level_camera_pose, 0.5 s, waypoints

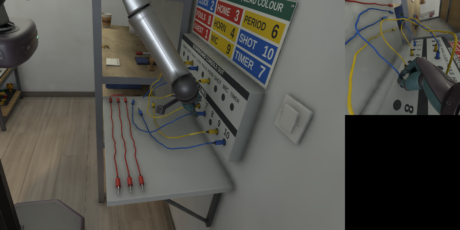R 149 458 808, 59 77 21, -32 -2 95, 0, tips 18 41 124, 18 56 126, 6 44 66, -10 41 59, -21 40 53. Base. Camera 607, 7 51 86, 99 -13 0
R537614452559577521468498595000t500500500i500500500m500500500r500500500l500500500 B500500500

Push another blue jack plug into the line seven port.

R540614453560577522468498595000t499516493i501482493m500501497r500502498l500502498
